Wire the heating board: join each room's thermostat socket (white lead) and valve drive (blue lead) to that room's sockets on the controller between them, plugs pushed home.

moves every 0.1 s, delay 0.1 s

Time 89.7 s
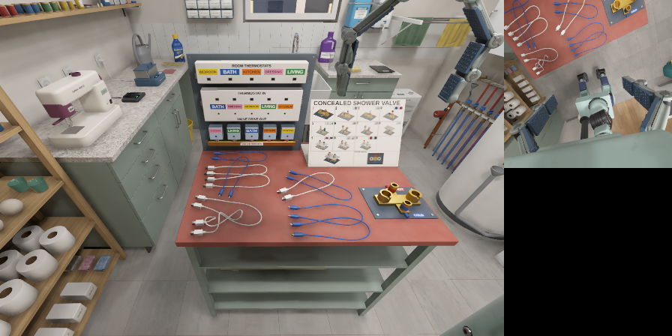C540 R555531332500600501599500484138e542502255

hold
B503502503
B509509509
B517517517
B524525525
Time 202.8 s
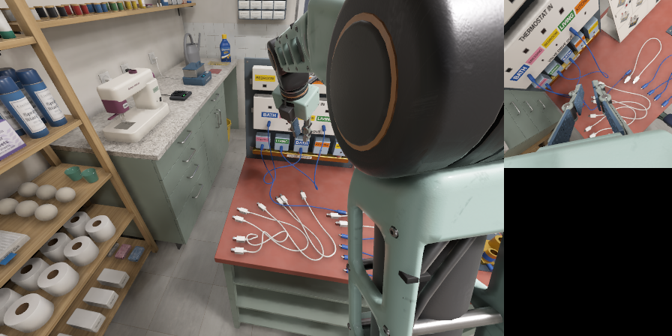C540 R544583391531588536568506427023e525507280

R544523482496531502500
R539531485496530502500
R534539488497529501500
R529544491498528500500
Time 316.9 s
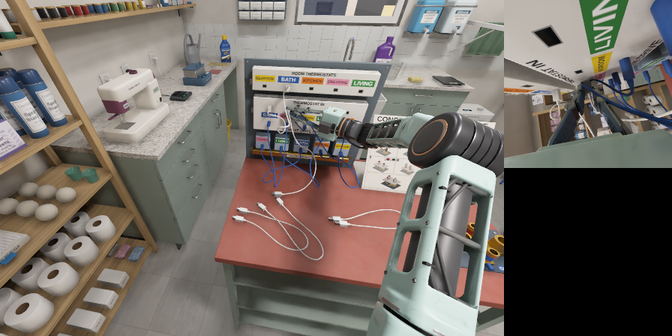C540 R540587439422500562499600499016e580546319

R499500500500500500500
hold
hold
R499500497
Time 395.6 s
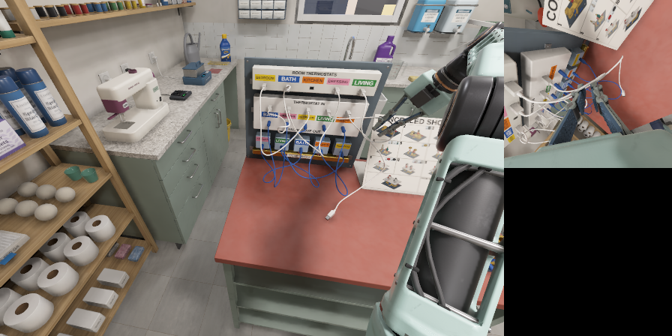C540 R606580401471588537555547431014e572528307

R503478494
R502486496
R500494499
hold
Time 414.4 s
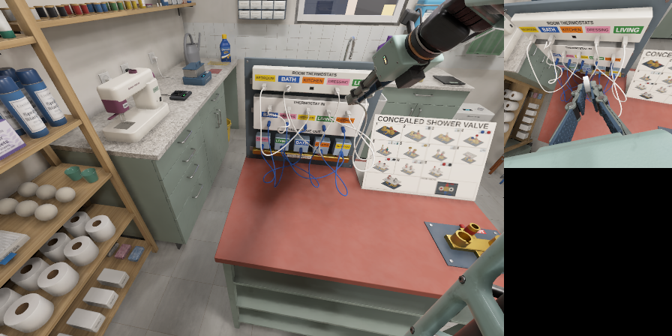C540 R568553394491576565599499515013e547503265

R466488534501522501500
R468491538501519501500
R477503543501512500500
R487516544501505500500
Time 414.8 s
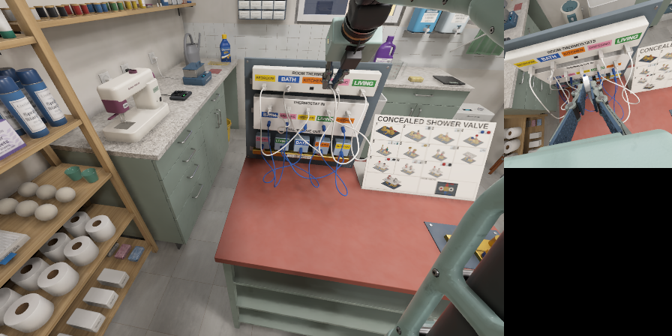C540 R553548409511575565599499485013e548506279

R498526539
R504529530
R505526522
R505521517
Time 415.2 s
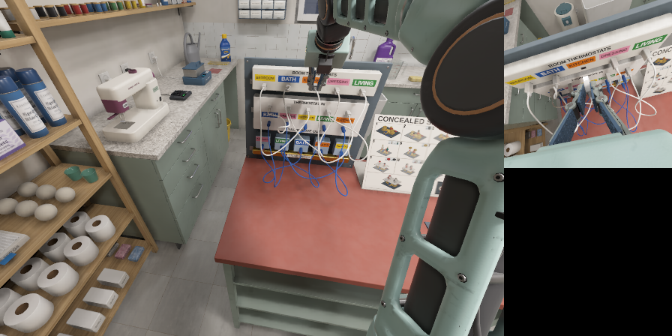C540 R551559425512575565598500482013e550512293

R504512509
R502504502
R500500499
hold
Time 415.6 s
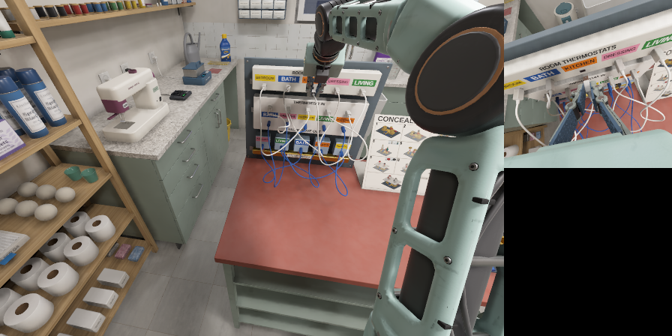C540 R552563429512575565598500482013e551513295

hold
hold
R499498503501499500500
R499498506502498500500
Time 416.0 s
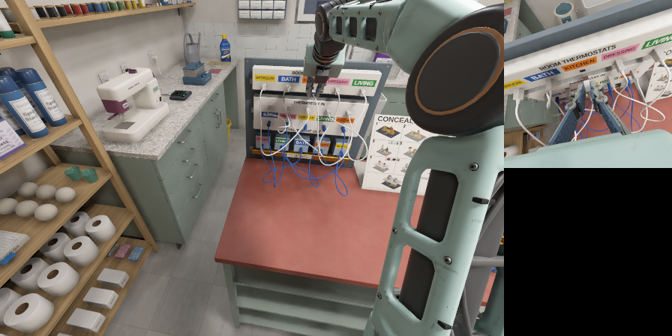C540 R552563429512575566598500483013e551514296

R500499507
R501500507
R501500508
R501501509
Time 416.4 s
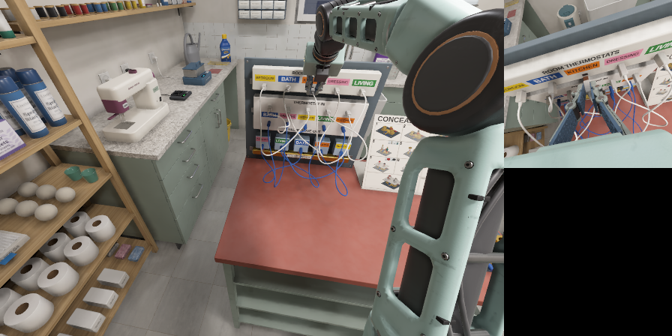C540 R552563432511574567599500484013e551515298

hold
R500500502
hold
hold
R501501509
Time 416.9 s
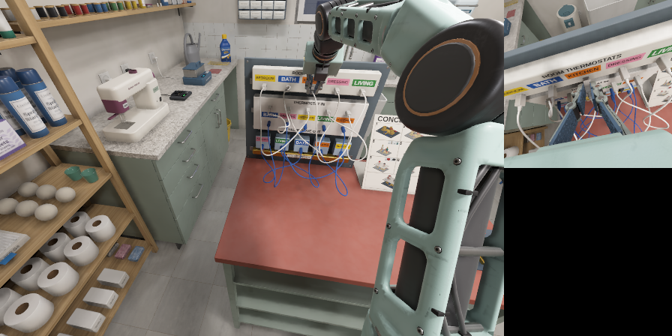C540 R552563434511574567599500484013e551516300

R502501515
R502501514
R502502512
hold
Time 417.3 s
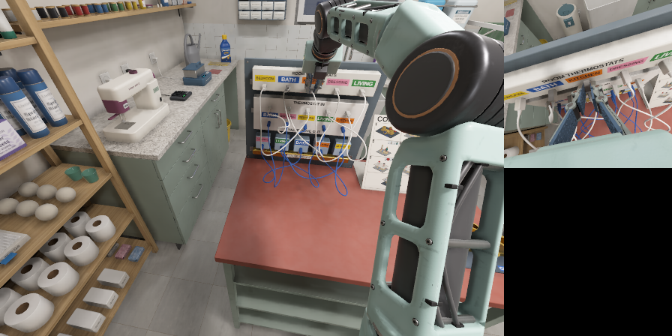C539 R553563437511574566599500484013e552519305

hold
hold
R501501509
R501501505
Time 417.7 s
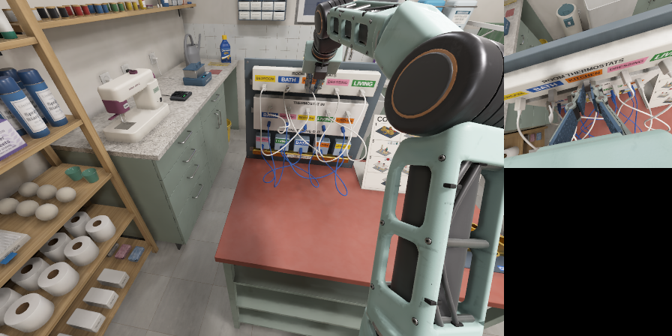C539 R553563437511574566599500484013e552519304

R500501500
R500500499
hold
hold
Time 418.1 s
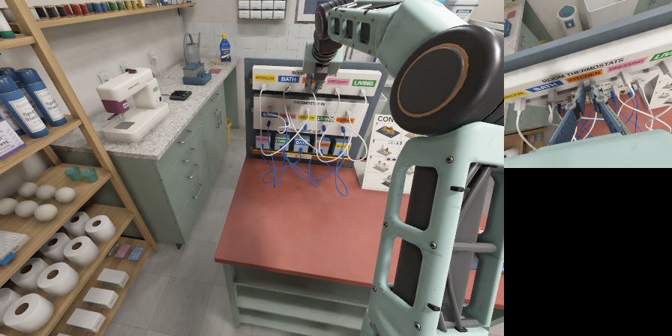C540 R553563436511574567599500484013e552517301

R500500499500500500540
R500500499500500500540
R500500499500500500540
R500500500500500500537
hold
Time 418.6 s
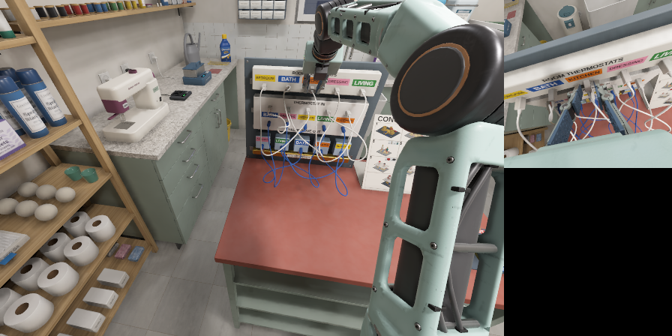C540 R553563435511574567599500484043e552517301

hold
hold
hold
R499495496
R498485487
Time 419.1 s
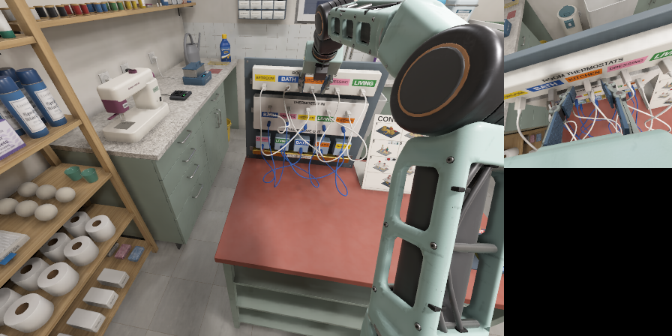C540 R552562435511574567599500484060e551517300

R497475477499500499500
R495470469499500498500
R494469466499500498500
R495469465
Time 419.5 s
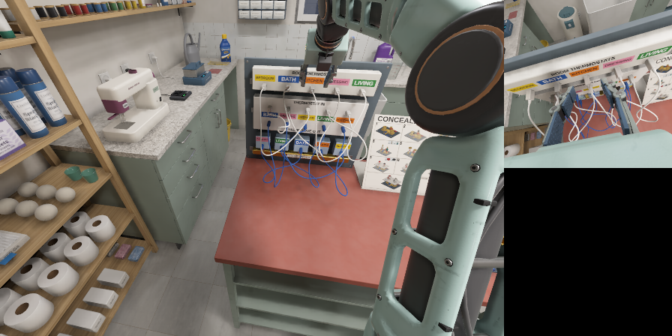C540 R551552425512574567599498484060e549510289

R496472468
R496475472500500501500
R496478478500500502500
R497481483500500502500
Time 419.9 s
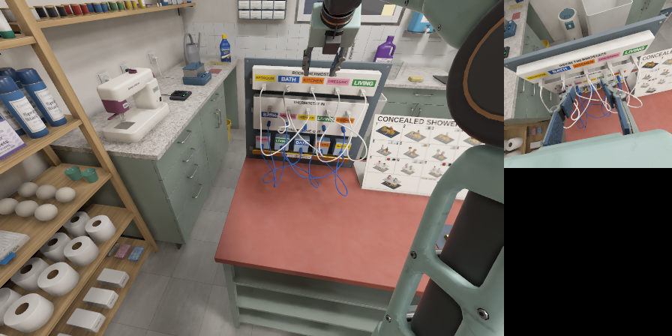C540 R549540411512573567599498484060e546506278

R497486490
R498494496
hold
hold
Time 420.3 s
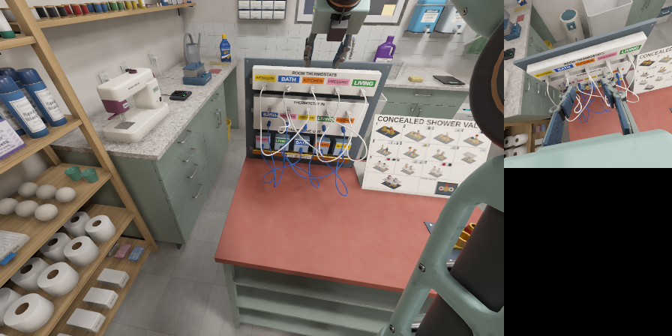C540 R548535407511574567599500484060e545505275

R501500500
hold
hold
hold
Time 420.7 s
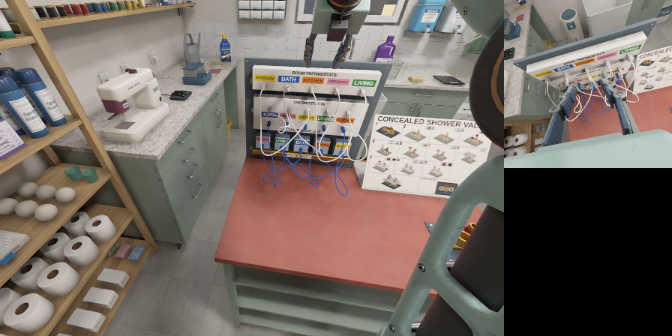C540 R548535407511574567599500484060e545505276

hold
hold
hold
hold
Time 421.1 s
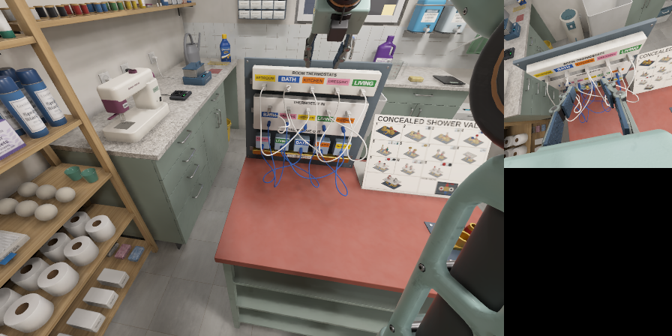C540 R548535407511574567599500484060e545505276

done
